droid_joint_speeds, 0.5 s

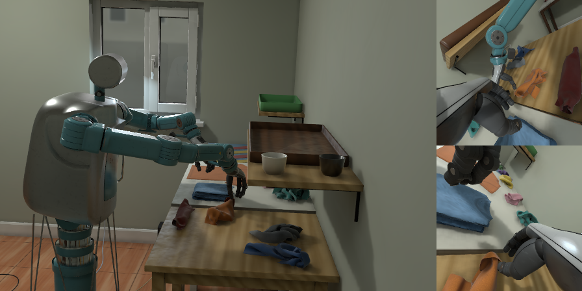R joints 89 -13 -91 40 77 -45 6, 612 151 72, -1 0 -100, 65 76 0, 23, tips 15 28 124, 21 66 126, 4 66 125. L joints 51 68 -39 128 67 -62 16, 476 238 153, 7 -5 -100, -81 58 -8, 32, tips 15 -23 124, 21 -70 125, 4 -70 125. Torso joints 225. Base. Camera 613 -1930 710, -4 98 -21, 100 4 4

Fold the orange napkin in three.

[-0.06, -0.04, 0.00, -0.09, -0.01, 0.05, -0.06, 0.76, 0.000, 0.000, 0.000, 0.000, 0.000, 0.000, 0.000, 0.000, 0.000, 0.00, 0.00, 0.00, 0.00, 0.00, 0.00, 0.00, 0.67, 0.000, 0.000, 0.000, 0.000, 0.000, 0.000, 0.000, 0.000, 0.000, 0.000, 0.000, 0.000, 0.000]
